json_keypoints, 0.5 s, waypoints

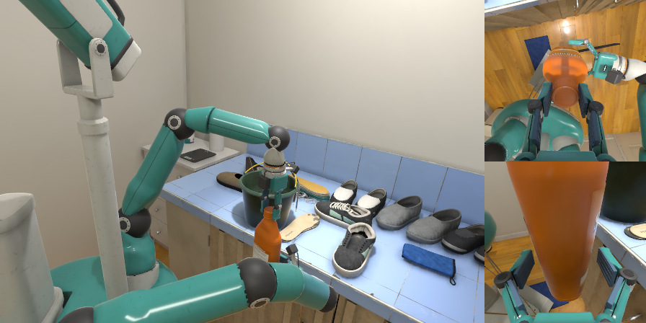R 484 146 82, -47 85 -22, 88 48 0, 90. L 481 153 271, 0 1 -100, 54 -84 0, 38. Camera 296 -619 744, 11 92 -37, 99 -10 5
{"right": {"points": [540.3, 43.8, 108.5, 435.8, 119.9, 81.8, 532.3, 172.9, 81.6]}, "left": {"points": [480.4, 152.4, 391.3, 496.5, 129.0, 271.2, 465.4, 177.9, 271.5]}}

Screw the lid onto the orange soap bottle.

{"right": {"points": [563.1, -25.3, 108.3, 458.7, 50.9, 81.5, 555.3, 103.7, 81.2]}, "left": {"points": [453.0, 202.3, 402.9, 467.1, 182.5, 283.0, 440.2, 222.4, 282.9]}}
